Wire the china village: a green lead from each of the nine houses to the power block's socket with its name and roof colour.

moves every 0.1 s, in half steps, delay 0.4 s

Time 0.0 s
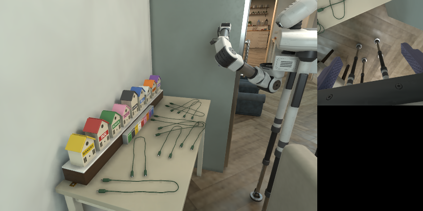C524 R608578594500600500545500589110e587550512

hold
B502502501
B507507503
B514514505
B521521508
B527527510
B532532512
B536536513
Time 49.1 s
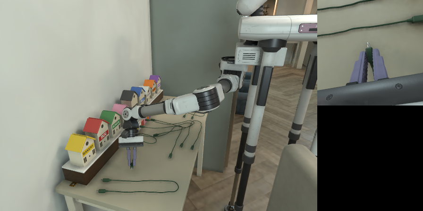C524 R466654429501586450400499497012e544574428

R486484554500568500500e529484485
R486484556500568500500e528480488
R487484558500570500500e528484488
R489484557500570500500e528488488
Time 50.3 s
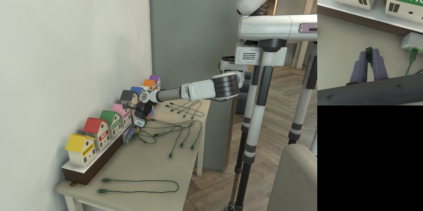C524 R458639466450586498495500600012e559560421

R462506524500514500500e465518515
R476506511e478510510
R492502503
hold
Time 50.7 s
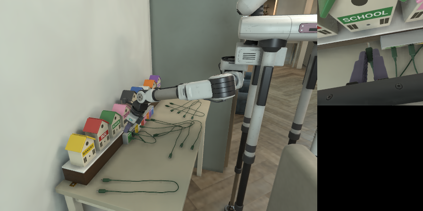C524 R452637477453587516531500595012e554562423

hold
R492500501
R484498504
R482498504
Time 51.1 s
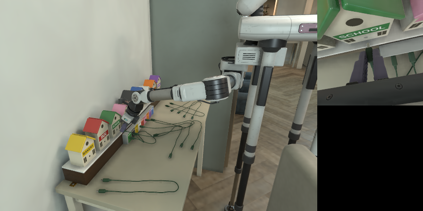C524 R449638479453587517533500594012e551563424

R487500505
R489500504
R487500505
R483500506
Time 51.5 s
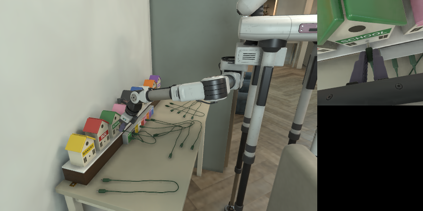C524 R446638479453587517533500594012e549564425

R481500507
R477500508
R477500508
hold
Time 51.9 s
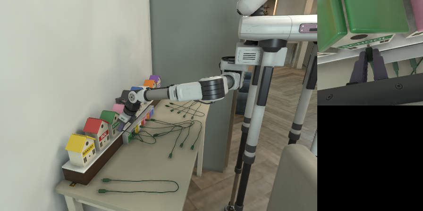C524 R445638479454587516533500594012e548564426

hold
R492500503
R502500499e511494494
R504500499
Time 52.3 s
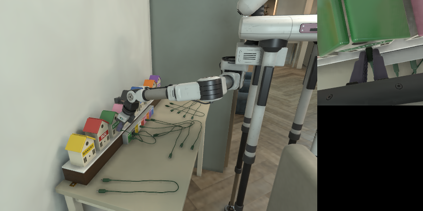C524 R444638480455588516533500594012e546565427

hold
hold
R502500499499500498516
hold
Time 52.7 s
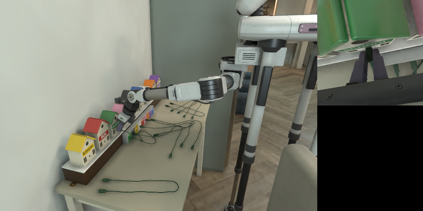C524 R444638480453587517533500594012e547564427

hold
R502500499500500500500
hold
hold
R509488495
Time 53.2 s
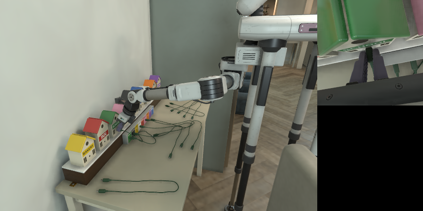C524 R444638480453587516533500594012e547564427

R524468483
R529466456500496500500
R520484420500490500500e547490477
R508508397500486500500e541504479
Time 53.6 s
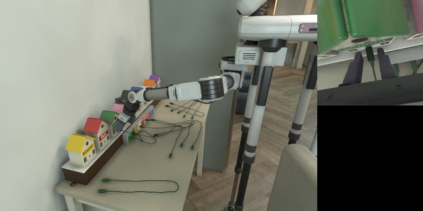C524 R444638480453587517533500594028e548563426

R496526382500484500500e535524479
R492534377500484500500e526530484
R491536376500484500500e523530487
R491538376500482500500e517534489
